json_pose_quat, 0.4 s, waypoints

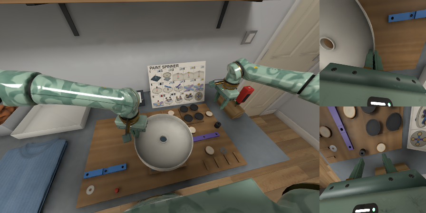R 478 -433 168, 0 0 -100, 100 0 0, 52. L 378 39 167, 0 0 -100, 35 94 0, 3. Base. Head -12 47. Camera 127 -17 604, 67 -14 -73, -20 -98 0
{"right": {"position": [0.478, -0.433, 0.168], "rotation": [0.001, 0.706, 0.709, 0.000], "gripper": 0.052}, "left": {"position": [0.378, 0.039, 0.167], "rotation": [0.002, -0.176, -0.984, 0.000], "gripper": 0.003}, "base": [0.000, 0.000, 0.000], "head": [-0.204, 0.822]}

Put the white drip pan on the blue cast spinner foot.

{"right": {"position": [0.478, -0.432, 0.168]}, "left": {"position": [0.372, 0.035, 0.118], "rotation": [0.008, -0.177, -0.984, 0.007], "gripper": 0.000}}
